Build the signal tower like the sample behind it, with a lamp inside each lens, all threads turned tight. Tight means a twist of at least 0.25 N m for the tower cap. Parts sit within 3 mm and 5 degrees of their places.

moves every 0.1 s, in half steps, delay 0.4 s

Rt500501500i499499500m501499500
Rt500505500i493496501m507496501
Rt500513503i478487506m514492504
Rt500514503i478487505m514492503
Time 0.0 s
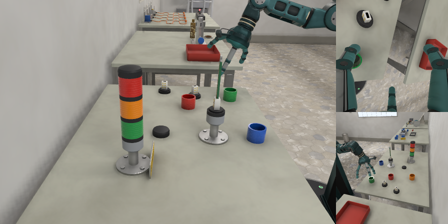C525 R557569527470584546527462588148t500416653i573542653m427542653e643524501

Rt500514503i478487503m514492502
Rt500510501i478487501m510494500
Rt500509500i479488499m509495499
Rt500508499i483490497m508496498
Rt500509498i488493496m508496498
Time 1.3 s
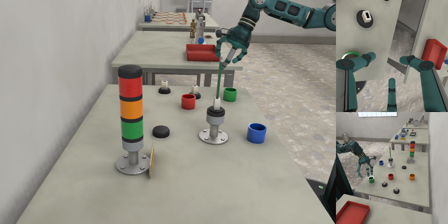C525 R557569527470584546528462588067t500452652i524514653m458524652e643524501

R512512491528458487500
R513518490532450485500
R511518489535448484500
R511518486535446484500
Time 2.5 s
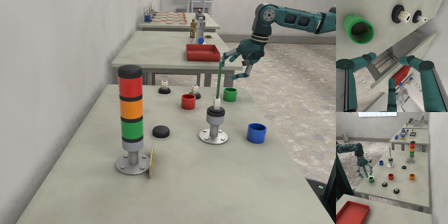C525 R561575520445567550448426542066t500452652i524514652m458524652e650524498

R509512476530444478500
R512512479531446476500
R513512477531446476500
R515512478530446475500
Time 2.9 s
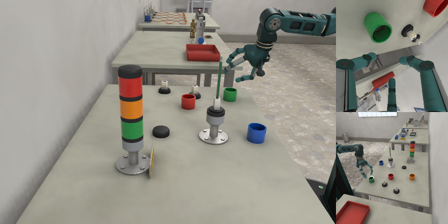C525 R563579515437566541428431500066t500452652i524514652m458524652e652525498

R513510480531448474500
R512508481531450474500
R512508481533450475500
R515508484534450473500
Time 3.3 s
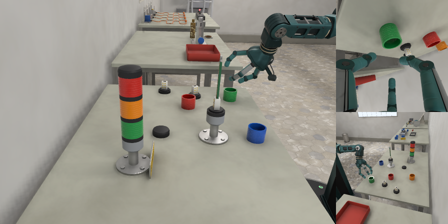C525 R565581510435570530426449456066t500452652i524514652m458524652e654525498

R514506486535450472500
R513504487535452472500
R510502487537454473500
R507502491535456474500
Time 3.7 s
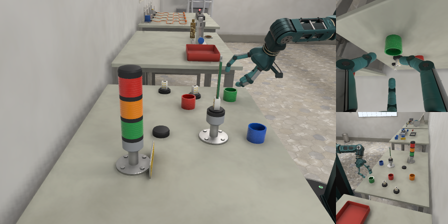C525 R568583506440576523441477422066t500452652i524514652m458524652e655525498

R503504492531462476500
R501508496524472483500
R497510498516482490500
R497508500508492496500
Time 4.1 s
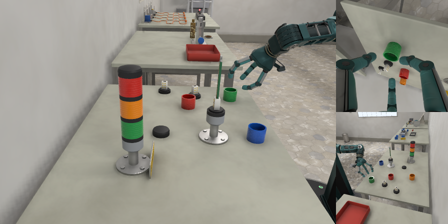C525 R571584503448582524471510405066t500452652i524514652m458524652e654525498

hold
R500500500500500500500
R500500500
R499502502
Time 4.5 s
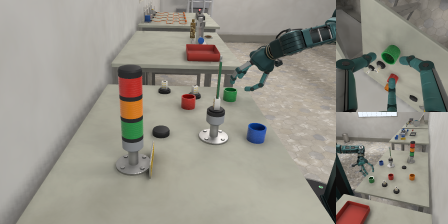C525 R571586503453584528491527404066t500452652i524514652m458524652e653525498

R495514503
R489528507
R486540512
R483546512
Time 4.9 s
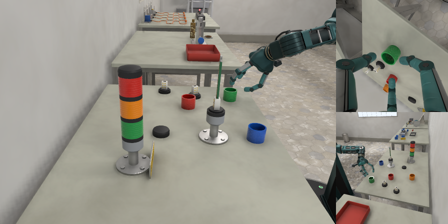C525 R570586503453584528491527404066t500452652i524514652m458524652e653525498

R485540509
R488528506
R496516502
hold
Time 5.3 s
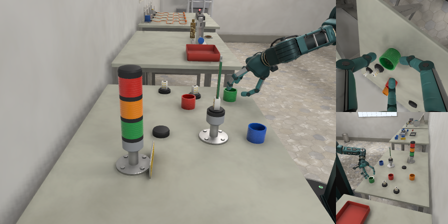C525 R568594505453584528491527404066t500452652i524514652m458524652e649524496

R500500500498498499500
hold
R500500500500500500500
hold
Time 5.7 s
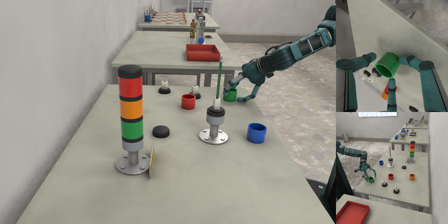C525 R566598506453584528491527404066t500452652i524514652m458524652e646524495

hold
Rt500511500m508495500
Rt500513500m512493500
hold
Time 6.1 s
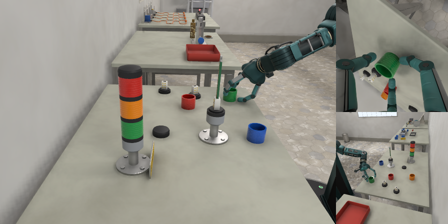C525 R566598505453584528492527404066t500452652i524514652m458524652e646524495

hold
Rt500503500m505497500
Rt500505500m506496500
Rt500507500m508495499
Rt500508499m510494498
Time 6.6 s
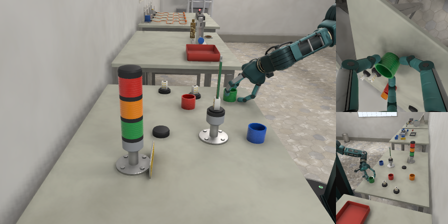C525 R566598505453584528492527404052t500463652i524514652m467519653e646524495

Rt500509499m511493497
Rt500510497m513493496
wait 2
R495486496
R491466488500498500500
R477448471500494500500
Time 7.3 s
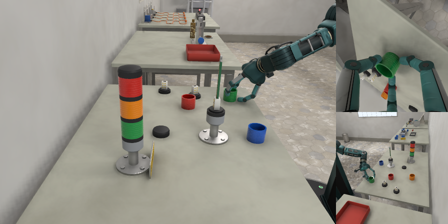C525 R566598505453584528492527404050t500465653i524514652m468518653e646524495

R466438456501490498500
R453428440500486500500
R446422430502484501500
R442418421500484503500
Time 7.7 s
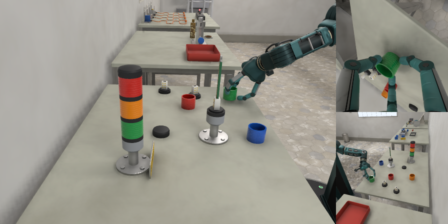C525 R565593504453584527493527404050t500465653i524514652m468518653e647524495

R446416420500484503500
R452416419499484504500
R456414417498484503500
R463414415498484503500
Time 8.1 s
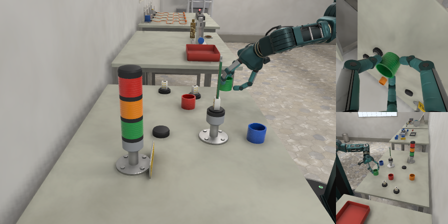C525 R555578491451584523502528404050t500465653i524514652m468518653e640523490

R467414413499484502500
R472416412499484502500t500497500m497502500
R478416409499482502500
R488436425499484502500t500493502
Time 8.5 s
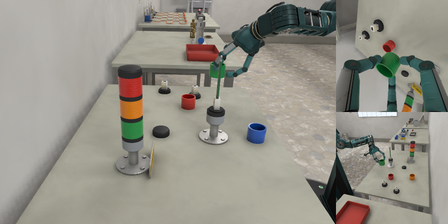C525 R544560473446583516513527405050t500465653i524514652m468518653e631520482

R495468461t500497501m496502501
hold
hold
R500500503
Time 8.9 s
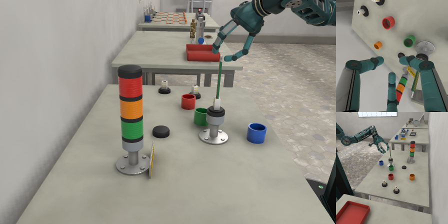C525 R538542454444582509524527407045t500467652i524514652m472516652e624515473

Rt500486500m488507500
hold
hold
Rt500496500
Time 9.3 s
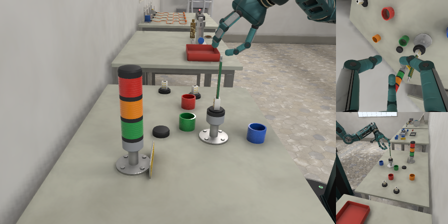C525 R538540451444582508526527407048t500465653i524514652m470517652e623515472

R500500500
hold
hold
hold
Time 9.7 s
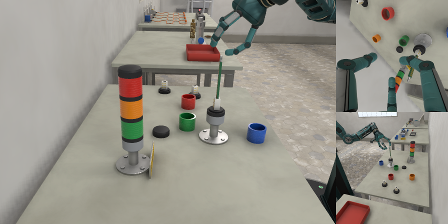C525 R538540451444582508526527407065t500452653i524514652m459524652e623515472

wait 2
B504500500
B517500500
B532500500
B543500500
